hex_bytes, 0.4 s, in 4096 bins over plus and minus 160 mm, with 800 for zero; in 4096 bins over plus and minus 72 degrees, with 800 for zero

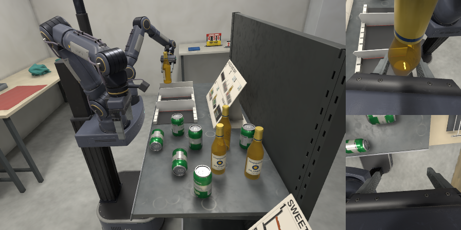R -189 376 599, 0 100 0, -4 0 -100, 110. L -79 477 1480, -16 65 -74, -98 0 21, 59. Base. Camera 652, -4 50 87, 100 7 0

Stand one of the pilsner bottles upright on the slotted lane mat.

8017FC7FF8008008000005878BF9E58008008008E0800800800
